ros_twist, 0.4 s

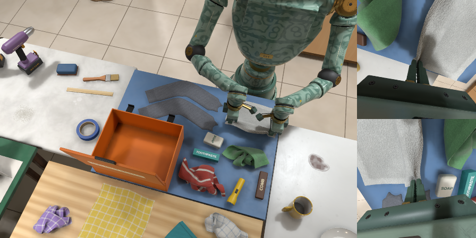R 442 -97 69, 7 0 -100, 100 7 7, 3. L 459 94 69, 8 0 -100, -99 -7 -8, 4. Base. Camera 1170 -130 1368, -46 -14 -88, -26 97 -2

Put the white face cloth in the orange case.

right_twist: {linear: {x: -0.060, y: 0.004, z: 0.040}, angular: {x: 0.01, y: -0.14, z: 0.00}}
right_gripper: {position: 0.006}
left_twist: {linear: {x: -0.060, y: 0.003, z: 0.038}, angular: {x: 0.00, y: -0.14, z: 0.00}}
left_gripper: {position: 0.000}
cmd_vel: {linear: {x: 0.000, y: 0.000}, angular: {z: 0.000}}
